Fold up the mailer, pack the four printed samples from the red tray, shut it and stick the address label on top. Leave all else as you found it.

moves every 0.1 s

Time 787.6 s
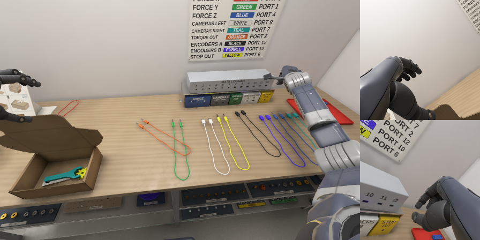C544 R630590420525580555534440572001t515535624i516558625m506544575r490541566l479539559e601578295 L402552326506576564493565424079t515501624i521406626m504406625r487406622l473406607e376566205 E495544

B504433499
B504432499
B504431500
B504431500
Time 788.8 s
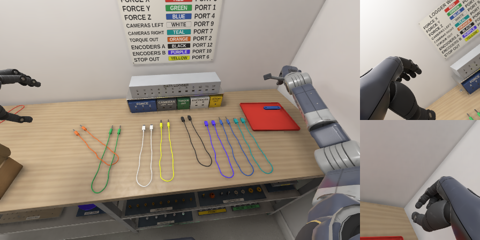C544 R630590420525580555534440573001t515535624i516558625m506544575r490541566l479539559e602578295 L402552326505576564493564424079t515501624i521406626m504406625r487406622l473406607e376565204 E495544

B502462499
B502468499
B501475500
B501481500
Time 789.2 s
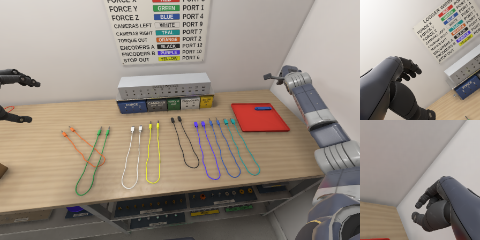C544 R630590420525580555534440572001t515535624i516558625m506544575r490541566l479539559e603578295 L401552326505576564493564424079t515501624i521406626m504406625r487406622l473406607e378566205 E495544

B501488500
hold
hold
hold
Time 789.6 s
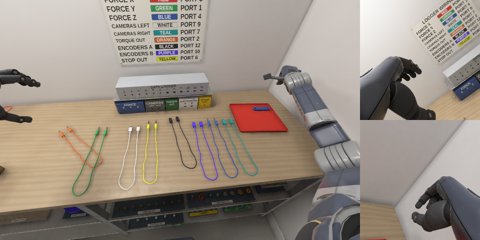C544 R630590420525580555534440572001t515535624i516558625m506544575r490541566l479539559e605578296 L402552326505576564493565424079t515501624i521406626m504406625r487406622l473406607e379566205 E495544

hold
hold
hold
R501501499 L501501499
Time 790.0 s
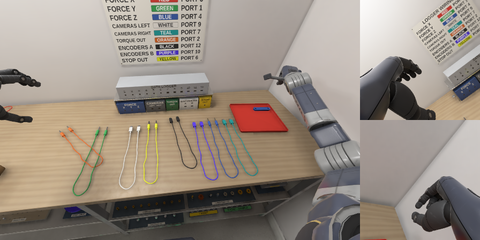C544 R630590420525580555534440572001t515535624i516558625m506544575r490541566l479539559e605578296 L402552326505576564493565424079t515501624i521406626m504406625r487406622l473406607e379566205 E495544

R499506499e499507501 L499507499e499506501
R499514499e499515501 L499514498e499514501
R499521499e499521501 L499521498e500521501
R500524499e499523500 L500525499e500525501
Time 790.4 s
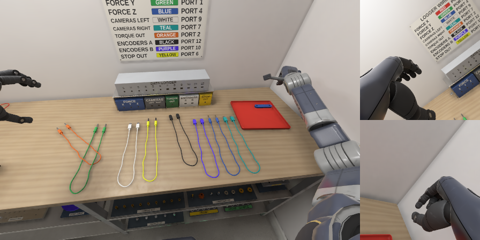C544 R630590421525580555534440572001t515535624i516558625m506544575r490541566l479539559e605577296 L402553326506576564493565424079t515501624i521406626m504406625r487406622l473406607e380565205 E495544

R500525498e499524500 L500526499e500525501
R500523498e499522501 L500523499e500522501
R500519499e499519501 L500519499e499519501
R500518499e499519501 L500518498e499519501
